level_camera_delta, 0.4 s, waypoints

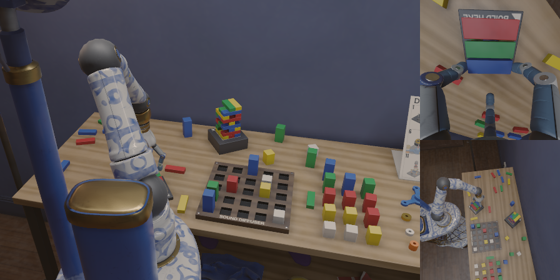R -222 844 1140, 0 100 -1, -99 1 11, 82, tips 0 -52 147, 43 26 147, -39 23 147. Base. Camera 915, 0 54 84, 100 0 0

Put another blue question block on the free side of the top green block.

R501502500500500500511t500493500i506504500m492504500
